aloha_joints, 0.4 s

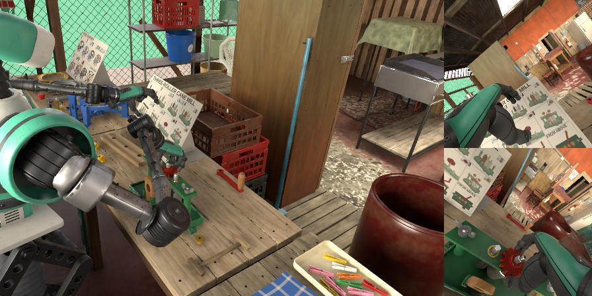R joints 44 34 -52 120 20 -101 68, 461 -102 157, 0 0 -100, 97 -23 0, 54, tips 15 10 124, 23 79 125, 7 80 125, -10 43 56, -22 42 51. L joints 68 63 -76 114 6 -36 76, 600 172 252, 60 -16 -78, -76 19 -62, 66, tips 15 -7 125, 23 -87 126, 6 -87 125, -10 -40 66, -22 -39 60. Torso joints 309. Base. Camera -241 -866 840, 69 53 -49, 65 -76 8
[1.182, 1.099, -1.322, 1.982, 0.099, -0.633, 1.332, 0.68, 0.015, -0.007, 0.125, 0.023, -0.087, 0.126, 0.006, -0.087, 0.125, -0.010, -0.040, 0.066, -0.022, -0.039, 0.060, 0.767, 0.601, -0.916, 2.102, 0.341, -1.756, 1.194, 0.56, 0.015, 0.010, 0.124, 0.023, 0.079, 0.125, 0.007, 0.080, 0.125, -0.010, 0.043, 0.056, -0.022, 0.042, 0.051, 0.309, 0.000, 0.000, 0.000]

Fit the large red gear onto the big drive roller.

[1.182, 1.099, -1.322, 1.982, 0.099, -0.633, 1.332, 0.69, 0.015, -0.007, 0.125, 0.023, -0.088, 0.126, 0.006, -0.088, 0.126, -0.010, -0.040, 0.066, -0.021, -0.039, 0.060, 0.766, 0.602, -0.915, 2.102, 0.342, -1.756, 1.193, 0.77, 0.016, 0.001, 0.124, 0.023, 0.092, 0.125, 0.006, 0.091, 0.126, -0.010, 0.042, 0.060, -0.021, 0.040, 0.053, 0.309, 0.000, 0.000, 0.000]
